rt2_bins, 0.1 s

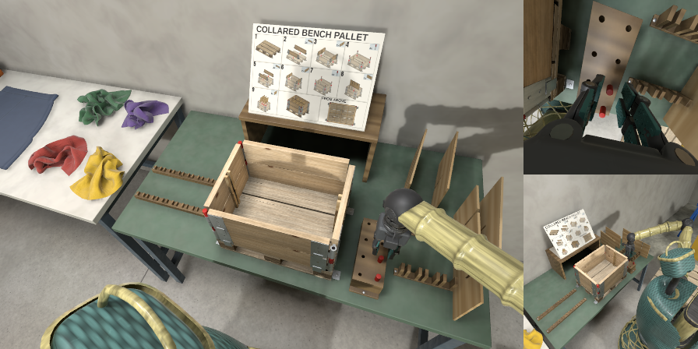R 602 -281 149, 0 0 -100, 9 -100 0, 32. Base. Camera 136 -205 1062, 51 33 -79, 41 -90 -11

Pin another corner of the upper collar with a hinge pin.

0 128 128 126 128 128 128 182 128 128 128
